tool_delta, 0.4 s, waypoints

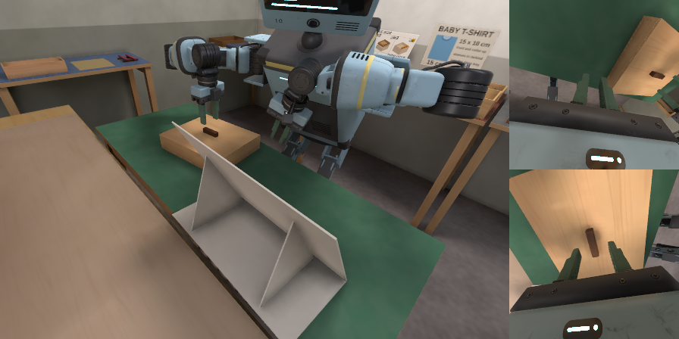R -143 386 840, -1 100 0, 59 1 81, 50. L 88 364 683, -21 94 27, -85 -31 43, 20. Base. Camera 1286, 3 58 81, 100 -5 0

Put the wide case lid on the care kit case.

R532523442500500500500 L500500500 B500500500
